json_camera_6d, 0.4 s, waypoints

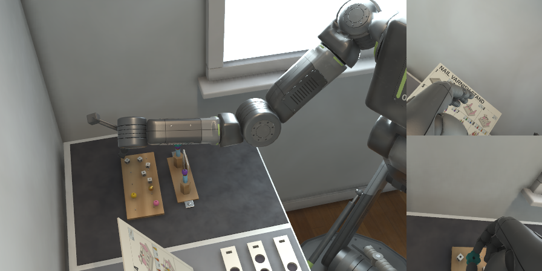R -214 39 1358, -30 63 72, 22 -69 69, 6, tips 18 31 107, 18 61 109, 7 44 67, -10 41 59, -22 41 53. L 228 218 773, -64 -41 65, 76 -47 45, 96, tips 15 12 123, 21 -106 124, 4 -106 125, -13 -107 122, -28 -104 102. Base. Camera 1088, 0 -71 -71
{"right": {"position": [-0.214, 0.039, 1.358], "rotation": [-0.927, -0.369, -0.065, 0.225, -0.685, 0.693], "gripper": 0.006, "thumb": [0.018, 0.031, 0.107], "index": [0.018, 0.061, 0.109], "middle": [0.007, 0.044, 0.067], "ring": [-0.010, 0.041, 0.059], "little": [-0.022, 0.041, 0.053]}, "left": {"position": [0.228, 0.218, 0.773], "rotation": [-0.125, -0.784, -0.608, 0.760, -0.470, 0.450], "gripper": 0.096, "thumb": [0.015, 0.012, 0.123], "index": [0.021, -0.106, 0.124], "middle": [0.004, -0.106, 0.125], "ring": [-0.013, -0.107, 0.122], "little": [-0.028, -0.104, 0.102]}, "base": [0.000, 0.000, 0.000]}

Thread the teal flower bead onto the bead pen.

{"right": {"position": [-0.172, -0.005, 1.292], "rotation": [-0.927, -0.369, -0.065, 0.225, -0.687, 0.691], "gripper": 0.003, "thumb": [0.018, 0.032, 0.105], "index": [0.019, 0.057, 0.107], "middle": [0.007, 0.044, 0.067], "ring": [-0.010, 0.041, 0.059], "little": [-0.021, 0.041, 0.053]}, "left": {"position": [0.228, 0.218, 0.773], "rotation": [-0.125, -0.784, -0.609, 0.759, -0.470, 0.450], "gripper": 0.096, "thumb": [0.015, 0.012, 0.123], "index": [0.021, -0.106, 0.124], "middle": [0.004, -0.106, 0.125], "ring": [-0.013, -0.107, 0.122], "little": [-0.028, -0.104, 0.102]}, "base": [0.000, 0.000, 0.000]}
